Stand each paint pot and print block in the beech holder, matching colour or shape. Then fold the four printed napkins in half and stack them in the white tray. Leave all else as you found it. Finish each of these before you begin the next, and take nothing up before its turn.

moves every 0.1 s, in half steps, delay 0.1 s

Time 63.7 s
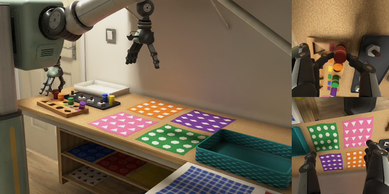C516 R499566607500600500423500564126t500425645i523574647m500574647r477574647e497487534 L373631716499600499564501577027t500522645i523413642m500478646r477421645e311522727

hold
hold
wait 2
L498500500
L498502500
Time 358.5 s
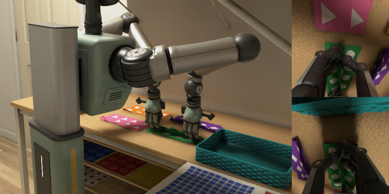C516 R557642587512598517446521419000t500495643i523500644m500512648r477502645e581536519 L517642614512598517554479581000t500506644i523502644m500489648r477501644e481527653

R495498497524500484500e505530463 L495498497524500484500
R495498495522500485500e505538463 L495498497522500485500
R495498495520500485500 L495498497518500487500
R496496499515500490500 L496496499515500490500
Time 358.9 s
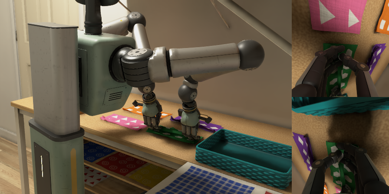C516 R556641587523591534449541424000t500495643i523500644m500512648r477502645e582541511 L516642613523591534551459576000t500506644i523502644m500489648r477501644e489526639

R496496499509500493500 L496498501511500492500
hold
hold
hold
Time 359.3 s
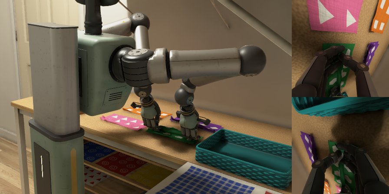C516 R556641586528587541452550428000t500495643i523500644m500512648r477502645e582544508 L516642613528587542548450572000t500506644i523502644m500489648r477501644e492526632

hold
hold
R498498500
L496500501
L494500501
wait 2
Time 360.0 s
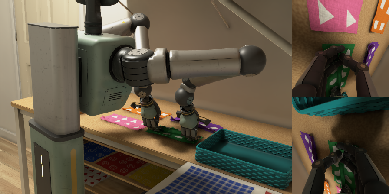C516 R556641587528587541452550428000t500495643i523500644m500512648r477502645e582544508 L516642613528587542548450572000t500506644i523502644m500489648r477501644e493526632

hold
R498500498496500503500t500506497i500502501m500491497r500500499 L498498498496500503500t500492496i500498501m500511496r500499500
R496500499493500505500t500497500i500509502m500498498r500507501 L496498499491500505500t500501499i500490502m500503497r500491501
R496498501491500507500t500487502i500516502m500505499r500515502 L496500499489500506500t500512501i500484502m500494498r500484502
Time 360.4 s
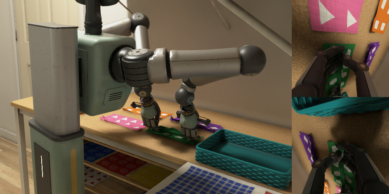C516 R556641586526588540451548427000t500495643i523501644m500512648r477502644e582544508 L516642613526588540549452573000t500506644i523501644m500489648r477500645e492526633

R496498499491500507500t500484502i500517502m500508499r500516502 L496500499491500505500t500515501i500484501m500491498r500484501
R495498497491502507500t500486502i500512501m500509500r500512501 L495500497491500507500t500515501i500486501m500490499r500487501
R495498497489502506500m500505500 L495500497489500508500t500508501m500494500
R496498499489500506500t500497500 L495500497489500506500i500494501
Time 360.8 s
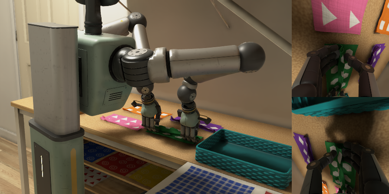C516 R556641586522592533449540424021t500480645i523518647m500519647r477518646e582542510 L515642613522592533551461576021t500520645i523485645m500481646r477483646e489526639

R496498501491500507500 L496500499489500506500t500501500i500495501
R496500499491500507500 L496500499491500507500i500497501
R496500499489500506500 L497500496491500507500i500497501
R496500499489500506500 L497500496491500505500
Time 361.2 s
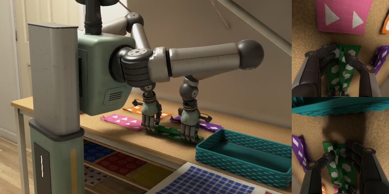C516 R555642585517595526447531421023t500479645i523520647m500520647r477520646e582540513 L515642612517595526553469579024t500522645i523481646m500480646r477480646e486526645

R496498499491500505500 L496500499491500505500
R496498499495500505500 L496500499492500503500e490498514
hold
L498498498500500500500
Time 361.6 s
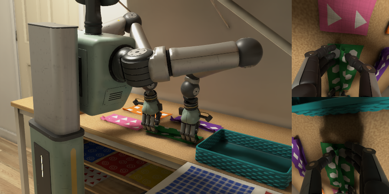C516 R555642585513597520446524420023t500479645i523520647m500520647r477520646e582539516 L515643612514597520554476581024t500522645i523480646m500480646r477480646e483526649

Li500498501
hold
hold
R498500500496500503500 L498500502496500503500
R498500500493500505500 L498502502493500505500
